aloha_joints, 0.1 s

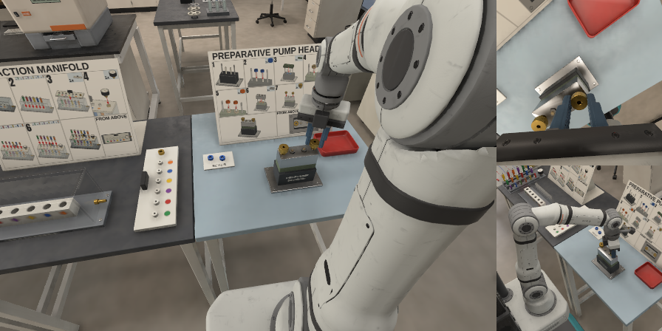R joints 15 3 115 -1 62 -166, 450 -105 996, 0 -1 -100, -48 -88 1, 25. Torso joints 393. Camera 2 139 1423, 67 -9 -74, -14 -99 0
[0.257, 0.053, 2.010, -0.011, 1.076, -2.898, 0.22, 0.393]

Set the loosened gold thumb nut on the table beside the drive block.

[0.257, 0.039, 1.994, -0.011, 1.105, -2.863, 0.19, 0.393]
